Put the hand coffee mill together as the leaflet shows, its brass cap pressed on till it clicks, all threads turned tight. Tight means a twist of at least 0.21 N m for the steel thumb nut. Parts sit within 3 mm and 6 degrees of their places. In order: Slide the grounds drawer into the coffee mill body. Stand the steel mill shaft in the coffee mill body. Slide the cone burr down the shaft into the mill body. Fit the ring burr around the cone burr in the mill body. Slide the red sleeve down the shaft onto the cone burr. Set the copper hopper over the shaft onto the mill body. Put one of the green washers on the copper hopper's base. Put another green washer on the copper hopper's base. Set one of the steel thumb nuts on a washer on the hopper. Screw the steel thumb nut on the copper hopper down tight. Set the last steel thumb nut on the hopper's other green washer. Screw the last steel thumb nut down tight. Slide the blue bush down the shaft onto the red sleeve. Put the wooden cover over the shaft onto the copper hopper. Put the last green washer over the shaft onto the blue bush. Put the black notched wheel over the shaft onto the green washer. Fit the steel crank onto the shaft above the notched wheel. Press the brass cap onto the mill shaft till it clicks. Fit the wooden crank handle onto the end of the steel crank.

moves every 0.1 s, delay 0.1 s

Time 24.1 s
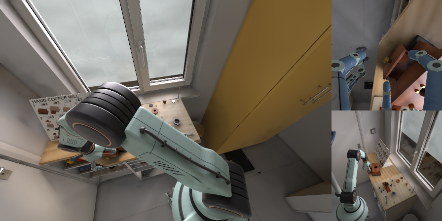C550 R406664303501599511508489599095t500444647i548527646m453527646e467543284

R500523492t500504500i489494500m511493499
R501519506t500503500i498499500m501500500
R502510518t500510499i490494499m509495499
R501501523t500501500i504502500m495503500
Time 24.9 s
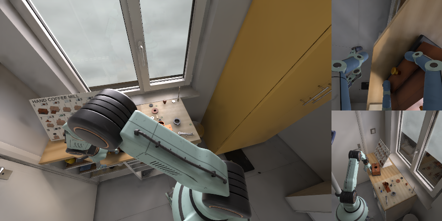C550 R407672311501599513507487599088t500448647i546525647m455525646e465548289

Rm499504501
R500499500
R500497494i500504500m499506501
R499496493i500504500m500506500
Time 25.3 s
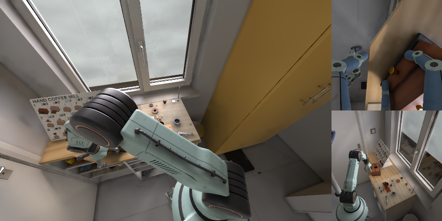C550 R407672311502599513508486599089t500447647i546525647m454524647e465547289

R499497495
R500499498i501500500m500500499
Ri500499500m500498500
Rm500498500
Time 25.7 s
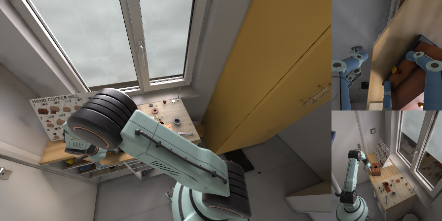C550 R406671309501599513507487599091t500447647i546527647m454527647e465547288

R500494500t500512500i490494500m509494500
R500483500m510494500
R500471500t500512500i490494500m510494500
R501461500t500512500i490494500m510494500
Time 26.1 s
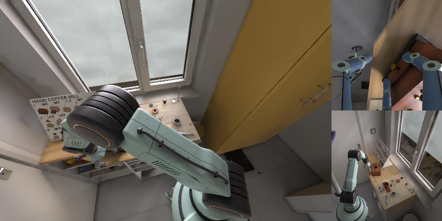C550 R406664309501599513507487599068t500459647i537521647m463521647e468543287

R506460506t500512500i490494500m511494500
R515469516t500512500i489494500m511494500
R523478526499500500500t500512500i489494500m511494500
R530483533t500505500i490494500m509494500
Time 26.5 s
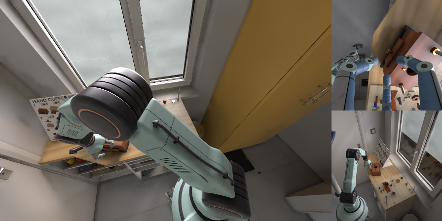C550 R412650316501599513507487599039t500475647i525514647m475514647e477533289

R533486537499500500500t500504500i495497500m505497500
R534488538499500500500t500503499i497498499m504498499
R535489538499500499500t500511496i490494495m511494495
R535490538499500499500t500501500i499499500m501499500
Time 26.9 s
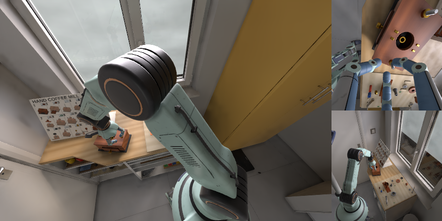C550 R427644332500599511507489599022t500481645i517510645m483510646e488527295

R535492539499500500500
R535493539499500500500t500495502
R535493538
R535493537499500499500
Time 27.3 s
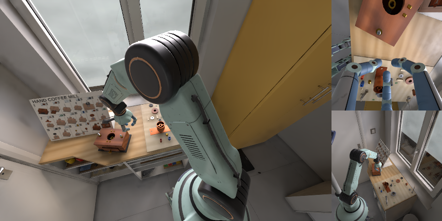C550 R443641349500600510507490599025t500479647i518510646m482510647e497524301

R535493539
R535494539499500500500
R535495538499500500500
R535495539499500500500
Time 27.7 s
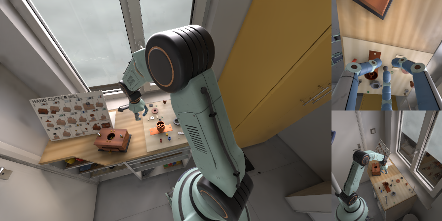C550 R458638366500600508507492599026t500479647i518510647m482510647e504524308

R535495539
R534495538499500499500
R535496538
R536496539499500500500
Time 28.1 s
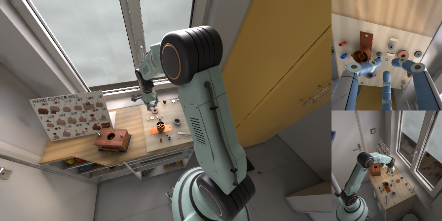C550 R474636383500600506507494600026t500479647i518510647m482510647e510527316

R536496540
R535496539499500500500
R534496539
R535497538
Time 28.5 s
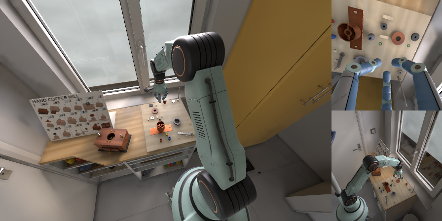C550 R490634400500600504507496600026t500479647i518510647m482510647e516532325

R535497538499500500500
R535497539
R535498539499501500500
R535498539
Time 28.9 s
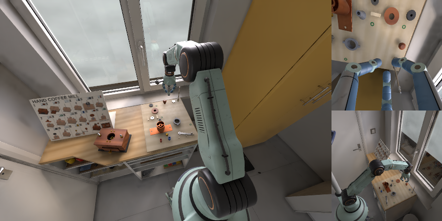C550 R505633417500600501507499600026t500479647i518510647m482510647e523542336

R535497539500500499500
R534497538499500499500
R531498534499500500500
R524500527
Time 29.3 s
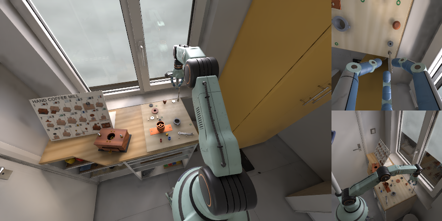C550 R521631434500600500507500600026t500479647i518510647m482510647e530559348

R515500517
R506500507
hold
hold
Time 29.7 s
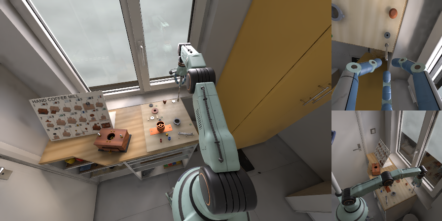C550 R525631438500600500507500600026t500479647i518510647m482510647e532567351

hold
R500512499
R500524498
R500530499
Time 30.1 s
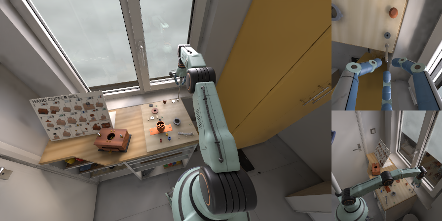C550 R525637438500600500507500600026t500479647i518510647m482510647e532567351

R500532500
R500533500
R499531500
R499524500
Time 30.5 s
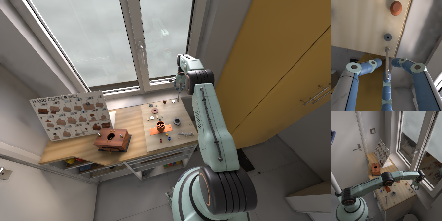C550 R524651437500600500507500600026t500479647i518510647m482510647e531571353

R500517500
R500508500
hold
R500500500
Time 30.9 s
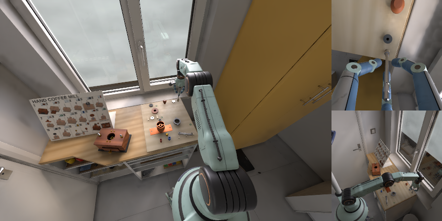C550 R524655437500600500507500600026t500479647i518510647m482510647e531572353

hold
Rt500505500i496498500m505498500
hold
Rt500505500i496498500m505497500
Rt500505500i495497500m505497500
Rt500505500m505497500
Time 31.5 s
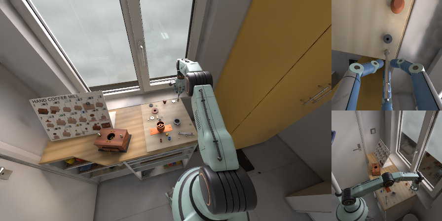C550 R524655438500600500507500600016t500484647i514508647m487508647e531572353

Rt500505500i495497500m505497500
Rt500505500i495497500m505497500
Rt500505500i495497500m505497500
Rt500503498i496498497m505497497
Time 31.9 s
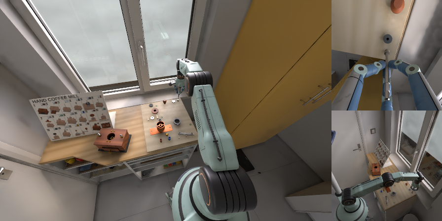C550 R524655438500600500507500600005t500490647i510506648m491505648e531572353

Rt500507495i490494493m511494492
Rt500512492i484491489m516491488
Rt500513493i483491489m516491489
hold
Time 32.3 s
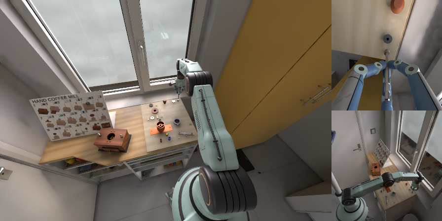C550 R524655437500600500507500600003t500491646i509505646m493504646e531572353

Rt500512494
hold
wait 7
R500489500
R499479499
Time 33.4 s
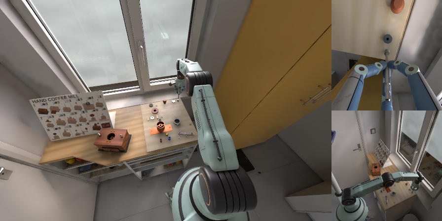C550 R524654437500600500507500600002t500491646i509505646m493504646e531572353

R492477492
R483481484499501500500
R472482475500502500500
R464484468500502500500
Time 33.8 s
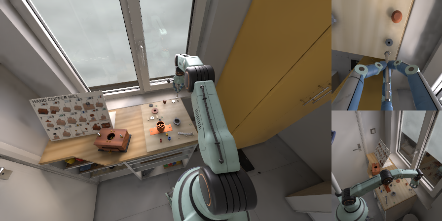C550 R517645431500600500509500600002t500491646i509505646m493504646e528559347

R461486465499503500500
R460488465499503500500
R460489465500502500500
R460489465500502500500
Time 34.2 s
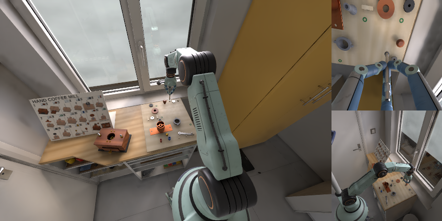C550 R499639415500600501513499599002t500491646i509505646m493504646e519544337

R461490465499503500500
R461491465499503500500
R460491465499503500500
R460491464499503500500
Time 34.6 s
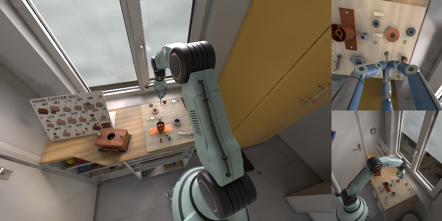C550 R482635400500600500517500599002t500491646i509505646m493504646e512536327

R460492464
R459492464500502500500
R460493465500503500500
R460493465499503501500
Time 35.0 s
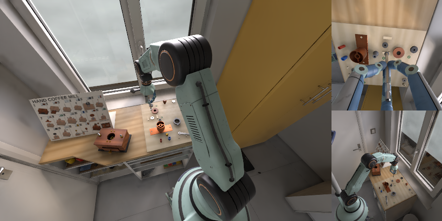C550 R464632384501600501521499598002t500491646i509505646m493504646e505530318

R460494464499503501500i484490489m516492490
R459494464500503500500
R460495464500502500500
R459495464499502500500
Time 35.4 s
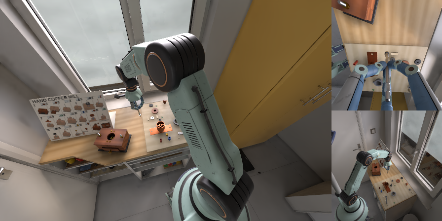C550 R446629368500600501525499597002t500491646i509505646m493504646e499528311

R459495464499503500500
R460496465500503501500
R459497464500502501500
R459498464500502500500
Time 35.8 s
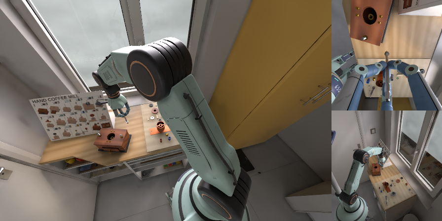C550 R428627352500600500529500596002t500491646i509505646m493504646e491529304

R459500464500503500500
R462502466499503500500
R470506474499502501500
R480508483500501501500
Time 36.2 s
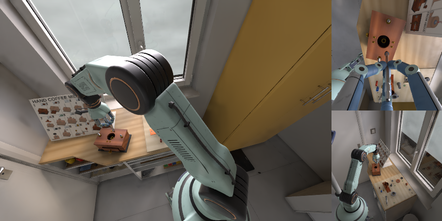C550 R411629338501600500532500595002t500491646i509505646m493504646e482534300

R491505492
hold
hold
hold
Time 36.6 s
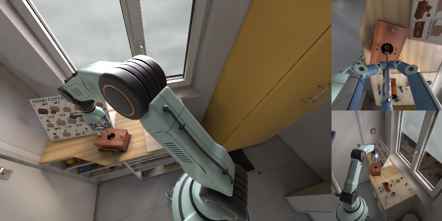C550 R409630336500600500533500595002t500491646i509505646m493504646e481535299

R499509500500501500500
R499519500500502501500
R499521500500502501500
R499517501500502501500
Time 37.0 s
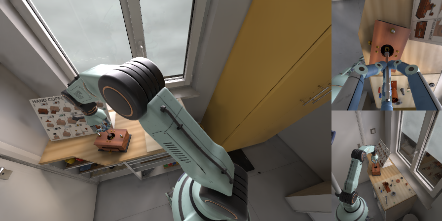C550 R409636336499600500535500594002t500491646i509505646m493504646e479537300

R500515500
R500512500
R500510500
R500508500
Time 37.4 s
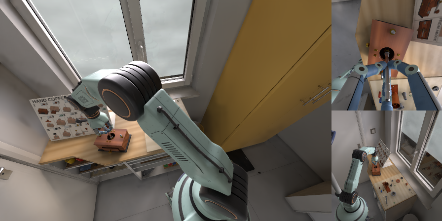C550 R408642336499600500536500593002t500491646i509505646m493504646e478539301

R500505500
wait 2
Rt500506497i491495495m508496496
Rt500499500i499500500m501500500
Rt500498500i502501500m498501500
Rt500496500i503502500m497502500
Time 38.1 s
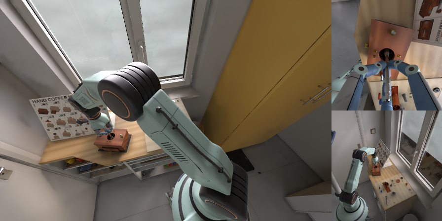C550 R408643336499600500536500593006t500489646i510506647m491505647e477539301

Rt500495500i505503500m494503500
Rt500495500
Rt500497500i502501500
hold
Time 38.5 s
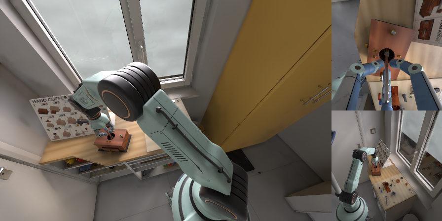C550 R408643336499600500536500593017t500484646i514508647m486508647e477539301

hold
hold
R500488500t500491500i507505500m493504499
R500473500
R501460500i506504500m494504500
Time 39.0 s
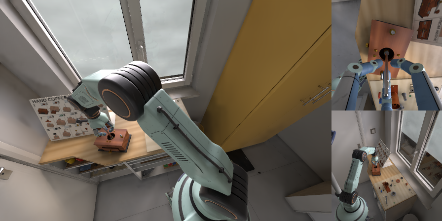C550 R408638336499600500536500593028t500477646i519511647m481511646e479537300

R504454502t500498500
R515462508499502499500
R528474515499504499500
R539490521500505500500
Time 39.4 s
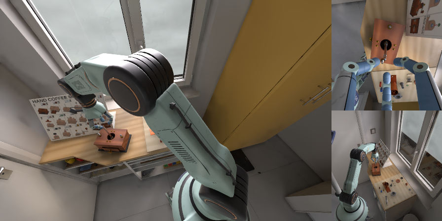C550 R415622339499600500538501592034t500475646i521513647m479512647e487530299

R546501526500505500500
R548510526500506499500
R547515526500506499500
R546518526500505499500
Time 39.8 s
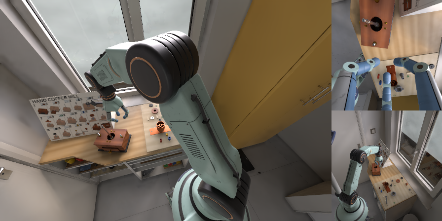C550 R435625351499600500546501589034t500475646i521513647m479513647e497524302

R544519524500505499500
R544522524500506499500
R543524524501506500500
R543526524501505500500
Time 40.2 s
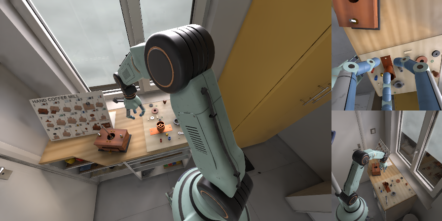C550 R455635361499600499553501584034t500475646i521513647m479513647e504524307

R542526522500505499500
R541529522500505499500
R539532522501504500500
R536534520501504500500
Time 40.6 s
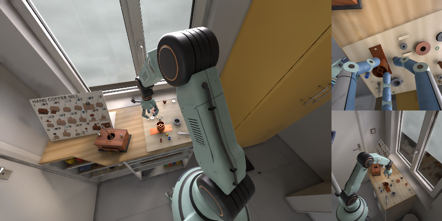C550 R473648371499600499559501581034t500475646i521513647m479513647e508528316

R532535517500504499500
R523532512501503499500
R513526507
R505514503
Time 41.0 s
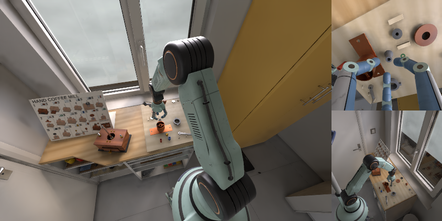C550 R484661377500600500563500578034t500475646i521513647m479513647e509534325

R501505501
R500500500500500500500
hold
R500501500
R500509501
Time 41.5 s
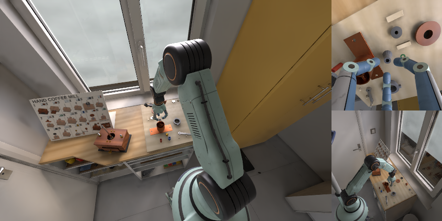C550 R484663377500600500563500578034t500475646i521513647m479513647e509535325

R501518501
R501518501
R500514501
R500507500
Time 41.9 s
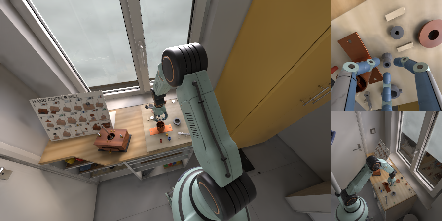C550 R485669378500600500563500578034t500475646i521513647m479513647e508539329

hold
hold
hold
Rt500505500i496497500m504497500
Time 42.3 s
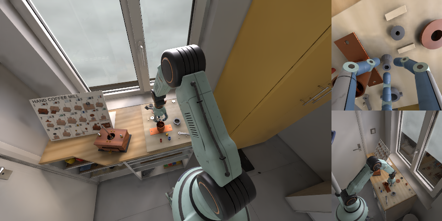C550 R484670378500600500563500578034t500475646i521513647m479513647e508539329

hold
Rt500505500i496497500m504497500
Rt500505500i496497500m505497500
Rt500505500i496498500m505498500
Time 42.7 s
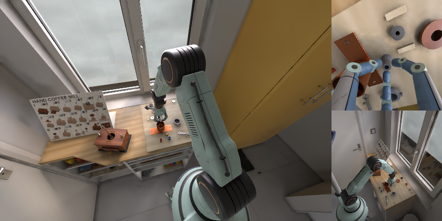C550 R484670378500600500563500578022t500481646i517509647m483509647e508539329

Rt500505500i495498500m505498500
Rt500505500i495498500m505497500
Rt500501500i495497500m505497500
Rt500503498i496497497m504497497
